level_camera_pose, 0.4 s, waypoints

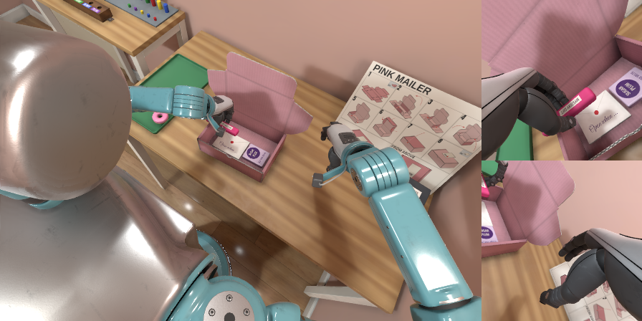R 232 534 296, 9 98 15, 0 -15 99, 71, tips 15 4 124, 21 89 125, 4 90 125. L -41 632 448, 0 100 0, -51 0 -86, 20, tips 15 -28 124, 21 -62 125, 4 -63 125. Base. Camera 1553, 2 89 45, 100 -2 0
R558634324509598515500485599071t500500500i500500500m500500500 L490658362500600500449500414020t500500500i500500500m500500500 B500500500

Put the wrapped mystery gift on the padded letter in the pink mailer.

R558634324509598515500484599071 L497676361500600500449500414006t501489497i499507498m500503499 B499500500
